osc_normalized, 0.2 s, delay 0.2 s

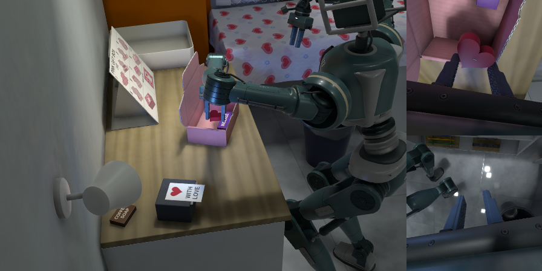R 424 -291 180, 2 33 -95, 91 -40 -12, 30. L 437 254 108, -10 23 -97, -93 -37 1, 49. Base. Camera -471 1342 1102, 53 -59 -60, -77 -63 -7

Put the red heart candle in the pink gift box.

[0.000, 0.000, 0.000, 0.000, 0.000, 0.000, 0.46, 0.000, -0.001, 0.002, -0.002, 0.002, 0.010, 0.17, 0.000, 0.000, 0.000]
